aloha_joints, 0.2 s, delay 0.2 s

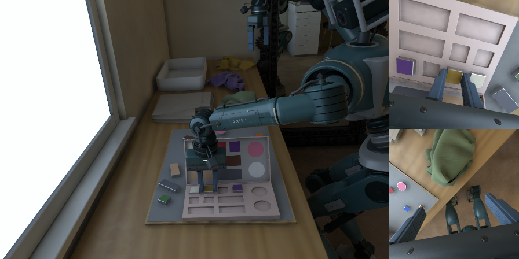R joints 137 5 -106 70 -42 98 -118, 416 16 312, 0 0 -100, 0 -100 0, 110. L joints 51 115 -67 97 104 -75 -69, 239 618 37, 0 0 -100, 80 60 0, 27. Torso joints 245. Base. Camera -246 1193 605, 60 -66 -45, -77 -64 -8
[0.888, 2.009, -1.175, 1.701, 1.815, -1.310, -1.208, 0.25, 2.398, 0.089, -1.846, 1.226, -0.741, 1.705, -2.065, 1.00, 0.245, 0.000, 0.000, 0.000]

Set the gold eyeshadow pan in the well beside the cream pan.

[0.888, 2.009, -1.175, 1.702, 1.814, -1.309, -1.208, 0.38, 2.398, 0.088, -1.846, 1.226, -0.741, 1.705, -2.065, 1.00, 0.245, 0.000, 0.000, 0.000]
